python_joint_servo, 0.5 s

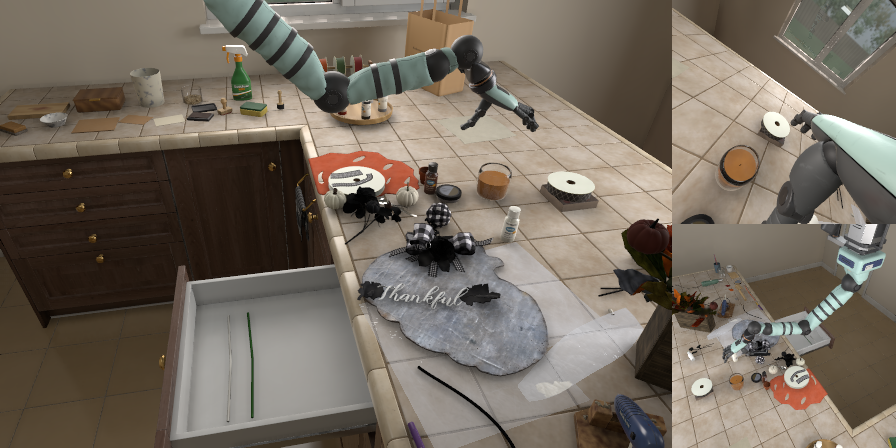R joints -79 39 74 0 -76 0, 116 680 1146, 0 0 -100, 19 98 0, 96, tips 15 -36 107, 29 132 105, 5 133 105, -19 133 101, -45 125 82. Torso joints 569. Base. Camera 1128 1 1672, -79 19 -59, 24 97 0
arm.servo_j([-1.381, 0.672, 1.295, 0.005, -1.323, -0.005])
arm.gripper.move(0.096)
arm.move_thumb(0.015, -0.036, 0.107)
arm.move_index(0.029, 0.132, 0.105)
arm.move_middle(0.005, 0.133, 0.105)
arm.move_ring(-0.019, 0.133, 0.101)
arm.move_little(-0.045, 0.125, 0.082)
torso.move(0.569)
base.move(0.000, 0.000, 0.000)

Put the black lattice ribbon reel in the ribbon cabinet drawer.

arm.servo_j([-1.381, 0.672, 1.295, 0.003, -1.324, -0.002])
arm.move_thumb(0.015, -0.037, 0.107)
base.move(0.076, 0.122, 0.078)
